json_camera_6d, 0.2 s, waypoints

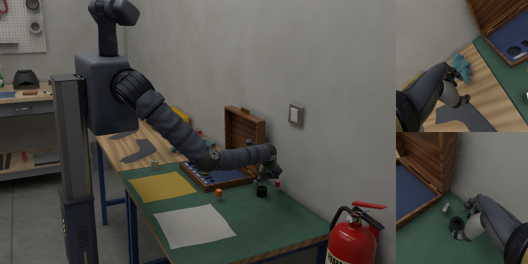R 289 208 1642, -25 82 52, 71 -21 67, 40, tips 15 9 124, 15 84 125, 6 44 74, -10 40 66, -21 39 60. L -212 -31 2012, -1 95 31, -88 14 -46, 26, tips 15 -19 124, 15 -75 125, 6 -44 74, -10 -40 66, -21 -39 60. Camera 1607, 1 -95 -31
{"right": {"position": [0.289, 0.208, 1.642], "rotation": [-0.657, -0.539, 0.527, 0.711, -0.210, 0.671], "gripper": 0.040, "thumb": [0.015, 0.009, 0.124], "index": [0.015, 0.084, 0.125], "middle": [0.006, 0.044, 0.074], "ring": [-0.010, 0.040, 0.066], "little": [-0.021, 0.039, 0.060]}, "left": {"position": [-0.212, -0.031, 2.012], "rotation": [0.477, 0.275, -0.835, -0.879, 0.137, -0.457], "gripper": 0.026, "thumb": [0.015, -0.019, 0.124], "index": [0.015, -0.075, 0.125], "middle": [0.006, -0.044, 0.074], "ring": [-0.010, -0.040, 0.066], "little": [-0.021, -0.039, 0.060]}}

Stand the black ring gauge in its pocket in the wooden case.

{"right": {"position": [0.288, 0.218, 1.646], "rotation": [-0.658, -0.538, 0.527, 0.710, -0.210, 0.672], "gripper": 0.040, "thumb": [0.015, 0.008, 0.124], "index": [0.015, 0.084, 0.125], "middle": [0.006, 0.044, 0.074], "ring": [-0.010, 0.041, 0.065], "little": [-0.022, 0.039, 0.059]}, "left": {"position": [-0.212, -0.031, 2.013], "rotation": [0.477, 0.275, -0.835, -0.879, 0.137, -0.457], "gripper": 0.025, "thumb": [0.015, -0.020, 0.124], "index": [0.015, -0.076, 0.125], "middle": [0.006, -0.044, 0.074], "ring": [-0.010, -0.040, 0.066], "little": [-0.021, -0.039, 0.060]}}
